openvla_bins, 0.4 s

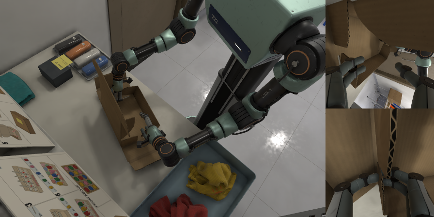R -254 -47 1224, -26 68 68, 50 70 -51, 0, tips 0 -9 129, 12 7 130, -12 7 130. L -86 62 1061, -47 -46 75, -11 -81 -57, 66, tips 0 43 142, 12 -41 143, -12 -39 144. Base. Camera 1080, 12 -50 -86

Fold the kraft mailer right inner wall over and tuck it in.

128 128 128 128 128 128 1 128 128 129 128 128 128 128 128 128 117 134 132 128 128 128 139 128 128 128 128 128 128 128 126 128 128 128 128
